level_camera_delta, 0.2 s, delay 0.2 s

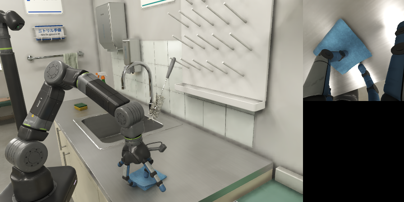R -71 499 738, 6 100 5, -71 8 -70, 41, tips 0 -29 146, 115 0 129, 0 29 146, -115 0 129. Camera 518, -2 28 96, 100 6 0

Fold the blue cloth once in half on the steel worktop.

R499505499500500500501t500500500i500500499m501502502r501500500
